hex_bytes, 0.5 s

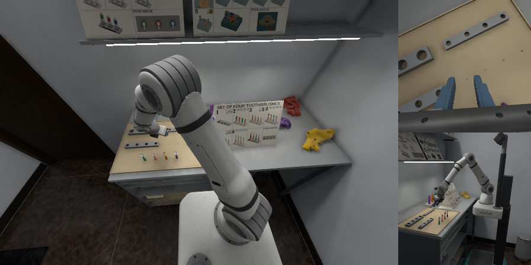R -212 619 503, 15 88 45, 95 -1 -31, 30. Base. Camera 759, 0 77 63, 100 0 0

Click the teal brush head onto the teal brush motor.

33753968C81387D7F7B36800800800
